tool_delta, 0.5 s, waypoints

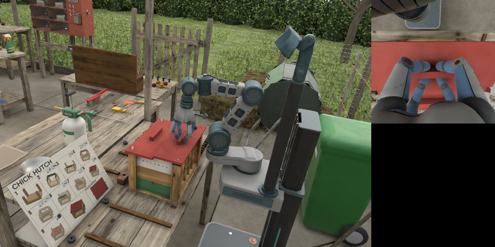R 39 678 1191, -3 100 -2, -90 -3 -43, 27, tips 0 -23 155, 23 0 156, 0 23 156, -23 0 156. Base. Camera 950, 4 45 89, 100 -8 0

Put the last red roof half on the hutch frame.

R500499510500500500485t500520490i466499478m500466478r534499478 B500500500
